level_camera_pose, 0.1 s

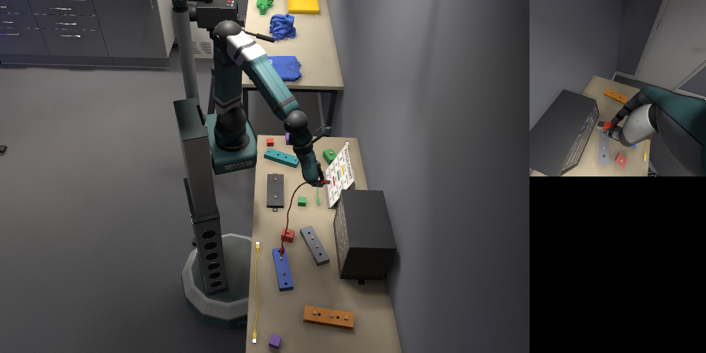R 210 981 912, 48 83 27, -12 37 -92, 1, tips 16 36 124, 16 58 125, 7 45 62. Base. Camera 1423, 1 73 69, 100 -2 0
R552745478548583527488537408001t500500500i500500500m500500500 B500500500

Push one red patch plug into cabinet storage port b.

R546747469547585524482536408000t504530486i506470484
